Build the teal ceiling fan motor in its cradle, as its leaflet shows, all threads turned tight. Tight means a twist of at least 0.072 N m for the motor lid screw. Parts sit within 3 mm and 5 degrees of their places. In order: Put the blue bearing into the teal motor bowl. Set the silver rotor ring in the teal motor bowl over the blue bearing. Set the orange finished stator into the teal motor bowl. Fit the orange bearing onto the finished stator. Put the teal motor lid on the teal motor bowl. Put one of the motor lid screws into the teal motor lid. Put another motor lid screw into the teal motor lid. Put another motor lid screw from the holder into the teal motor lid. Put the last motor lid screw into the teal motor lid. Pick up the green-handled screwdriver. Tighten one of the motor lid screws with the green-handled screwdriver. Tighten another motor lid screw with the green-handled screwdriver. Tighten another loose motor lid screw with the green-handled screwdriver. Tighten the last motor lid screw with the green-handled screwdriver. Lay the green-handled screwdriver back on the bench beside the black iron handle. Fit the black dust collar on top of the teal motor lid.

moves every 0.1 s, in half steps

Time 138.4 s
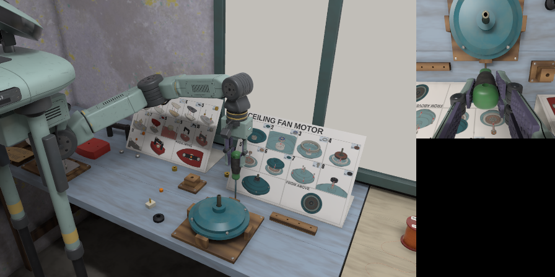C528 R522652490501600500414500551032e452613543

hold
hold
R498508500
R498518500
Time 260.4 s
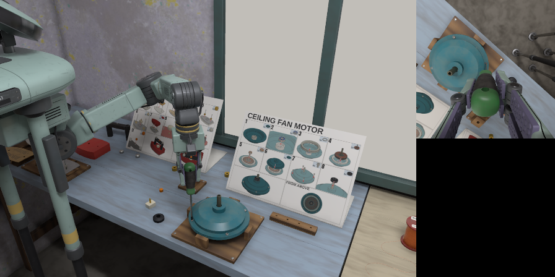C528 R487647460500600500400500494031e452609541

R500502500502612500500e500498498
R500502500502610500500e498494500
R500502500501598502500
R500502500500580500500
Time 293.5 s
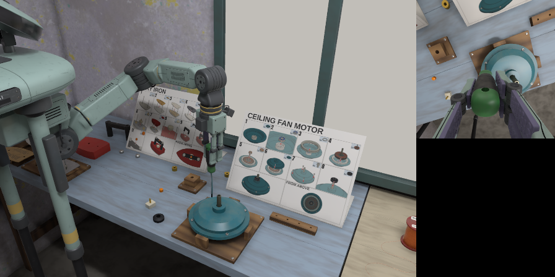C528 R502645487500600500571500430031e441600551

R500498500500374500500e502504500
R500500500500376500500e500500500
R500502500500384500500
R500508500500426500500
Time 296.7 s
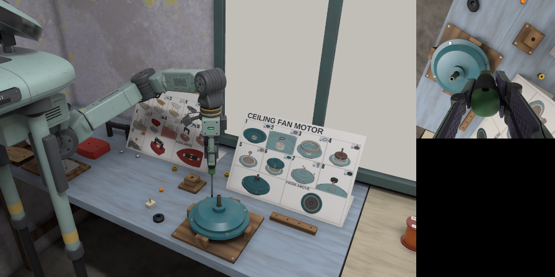C528 R502647486500600500501500600031e445610552

R500488500500492500500
R500488500500452500500
R502494500500406500500
R502498500500380500500
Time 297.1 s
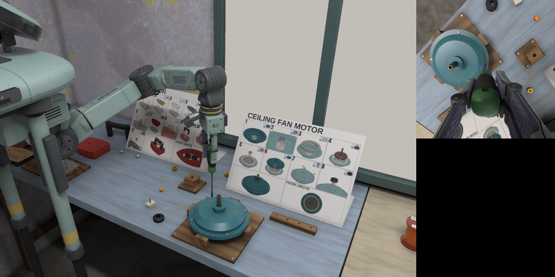C528 R502645486500600500458500591031e444607552

R500498500500376500500
R500500500500378500500e483460496
R500500500500378498500e485466496
R500498500500378498500e494488499
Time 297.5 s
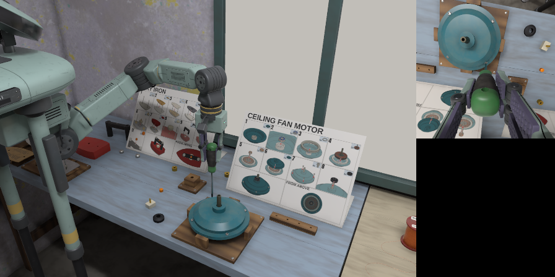C528 R502645486500600501404500528031e441600551

R500498500500376500500e500500500
R500500502498374500500e504506501
R500500502500374500500
R500500500500374500500e500502502
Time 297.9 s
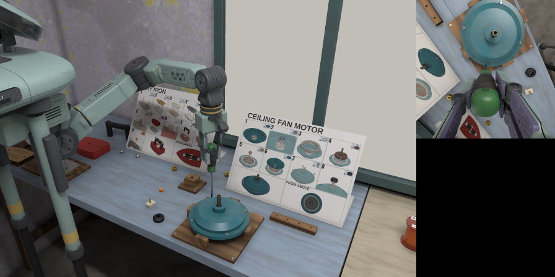C528 R502645487500600500417500444031e441599551

R500498500500374500500e498498500
R500500500500374500500e503510503
R500500502500376500500
R500500500500374500500e500502502
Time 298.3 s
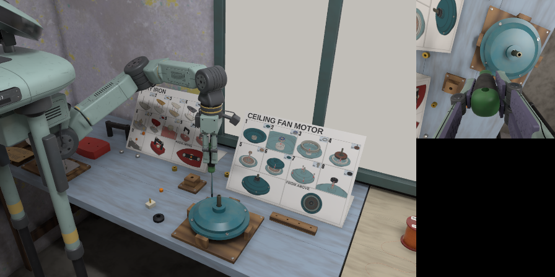C528 R502645487500600500491500400031e441599551

R498500500500378498500e498498500
R498500500500376498500e504508501
R498498500500374500500e500498500
R500498500500376500500e502504500
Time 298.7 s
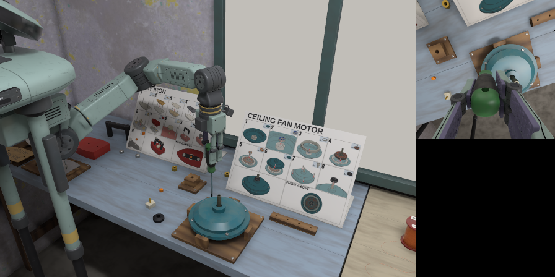C528 R502645487500600500570500429031e441600551

R500500500500376500500e500498498
R500500498500374500500e498498500
R500500500500382500500e500500500
R500506500500424500500
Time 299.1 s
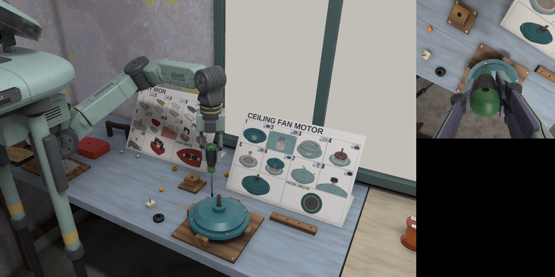C528 R502645487500600501600500504031e441600551

R500514500500476500500
R500512500500538500500
R500504500500584500500
R500502500500608500500
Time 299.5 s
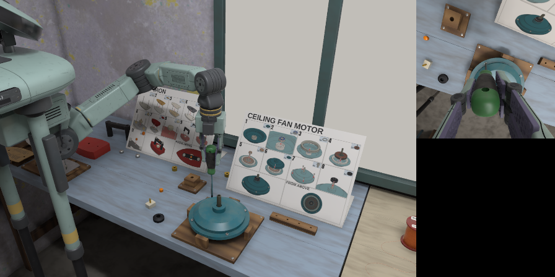C528 R502647486500600501596500472031e442602552

R501502502500612500500
R500502500500614500500
R502502500500612500500
R500502500500614500500
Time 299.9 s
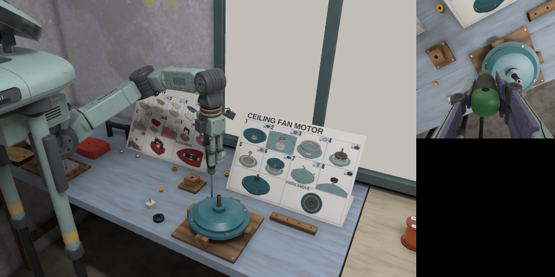C528 R502647487500600500547500412031e444608552

R502502500500612500500e506516501
R500502500500612500500e498498501
R500502500500612500500
R500502500500614500500e502506500
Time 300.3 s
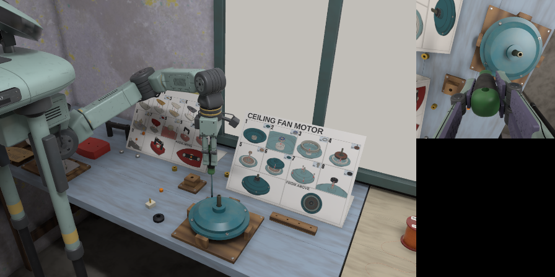C528 R502647487501600500470500405031e445609552

R502502500500614502500e500496498
R502502500500614502500
R500502500500612500500e502506500
R500502500500612500500e498496500
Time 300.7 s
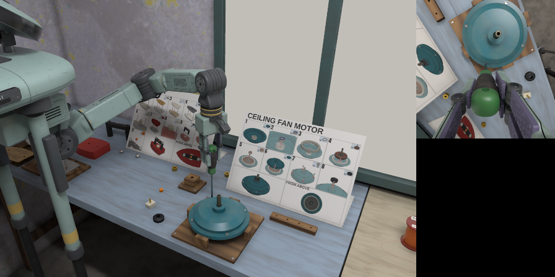C528 R502647487500600500410500456031e445610552

R500502500500612500500
R500502500500612500500e502502499
R500502500502612500500e498494500
R500502500502598500500
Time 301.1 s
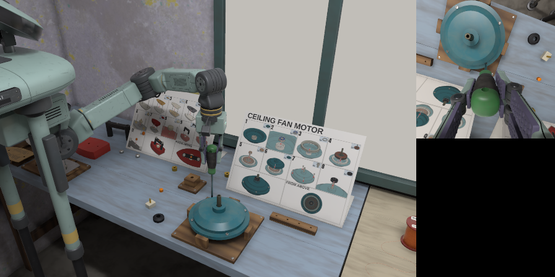C528 R502647486500600500405500531031e445609552

R500502500502580500500
R500502500502548500500
hold
hold
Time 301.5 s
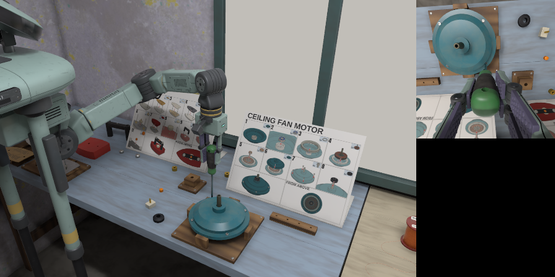C528 R502647486500600500418500557031e445610552

R500502500500500500500
R500502500500506500500
R500502500500530500500e500500500
R500502500500558500500e494486500
R500502500500574500500
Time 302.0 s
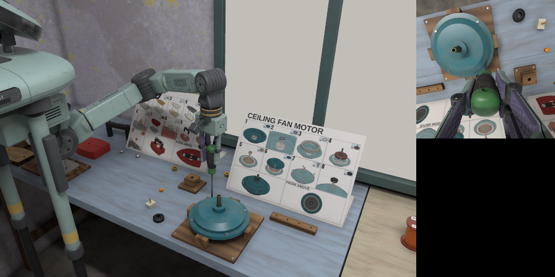C528 R502647486500600500430500572031e445610552

R500502500500576500500
R500502500502550500500
R500502500500522500500
hold
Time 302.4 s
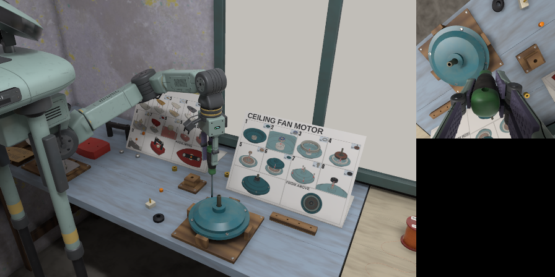C528 R502647486500600500459500591031e445610552

hold
R500500500500498500500
R500498500500494500500
R500496500500490500500
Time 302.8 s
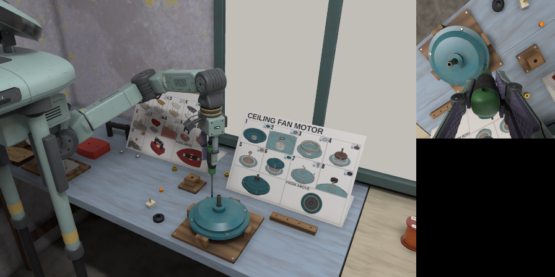C528 R502647486500600500458500591031e445610552

R500490500500488500500
R500476500
R500462500500496500500
R500460500
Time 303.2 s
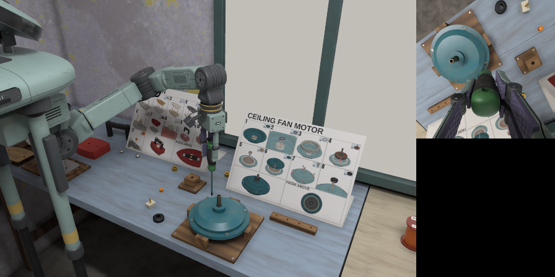C528 R502643487500600500453500588031e445608551

R500468498
R500482498
hold
hold
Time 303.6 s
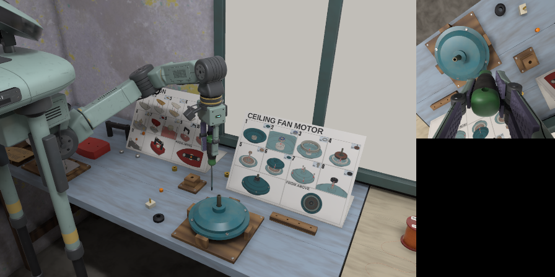C528 R502638486500600500453500588031e445606550

hold
B500502500
B500509500
B500518500
B500527501
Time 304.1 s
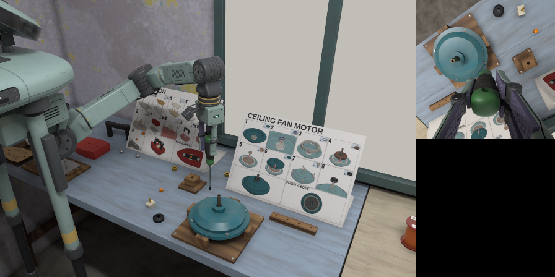C528 R500639488500600500453500588031e442606552

B500533501
B500538501
B500538500
B500537500
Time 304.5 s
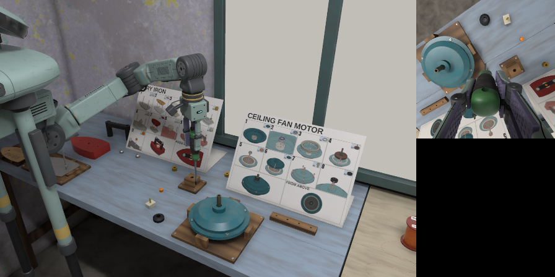C528 R487638496500600500453500588031e429606559

B500533500
B500526501
R500500500 B500517501
B500508500
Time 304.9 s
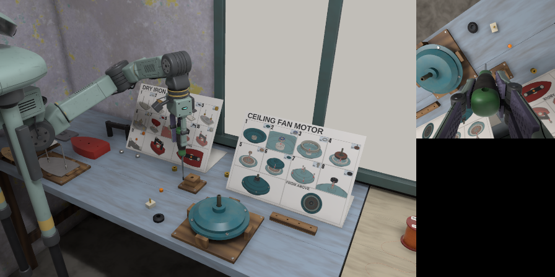C528 R477638502500600500452500588031e419606565

hold
hold
hold
hold
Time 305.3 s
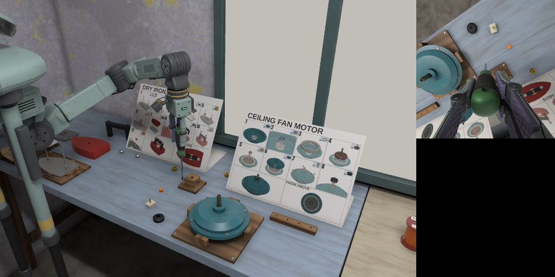C528 R477638502500600500453500588031e419606565

hold
hold
R498478501
R492460506
R470452521498498501500
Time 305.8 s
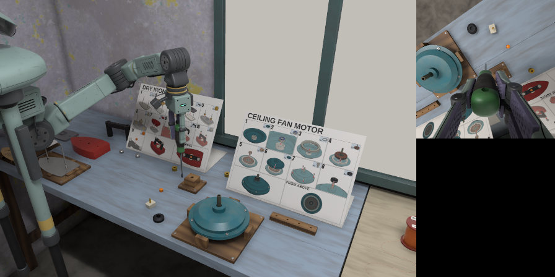C528 R476635502500600500453500588031e419604565

R446460540497494503500
R425478559495492503500
R412498568495490505500
R407510571495490505500e408496578
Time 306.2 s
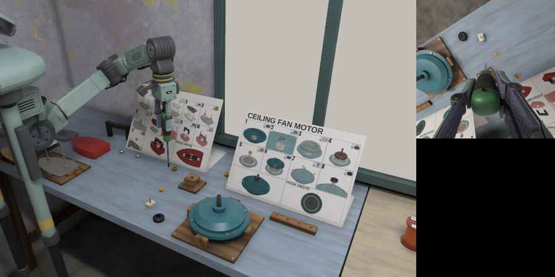C528 R463630512499600497448502586031e408604577

R407512571496490507500e399492571
R408510569496492507500e401504565
R407510571494492507500e402520561
R409510572495490505500e383502553
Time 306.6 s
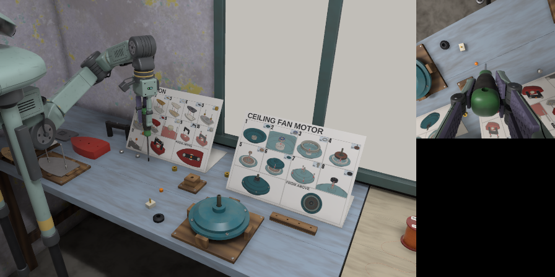C528 R444632527496600493443503582031e387604591

R409510572495490505500e379504545
R409510574496490507500e373502536
R412512577494492507500e374506525
R418512580496492507500e368500514
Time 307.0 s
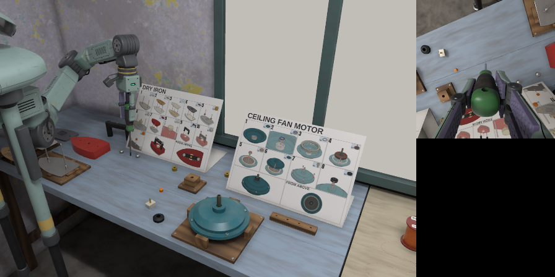C528 R426634542494599489437505578031e361605598

R419510582496490507500e373504505
R420510587496490507500e371502494
R422510587495490505500e378504485
R426510588497492505500e388500477
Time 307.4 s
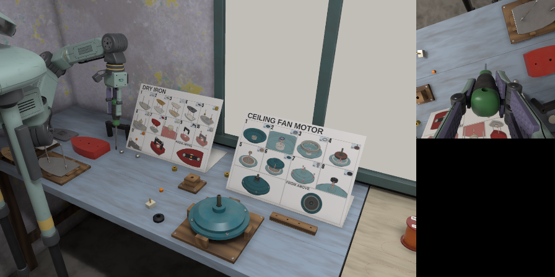C528 R410636559491598485432505573031e335606598

R432510590497492505500e402494471
R435510593496490507500e410482463
R436510595496490507500e425494468
R438510596497492505500e441494471
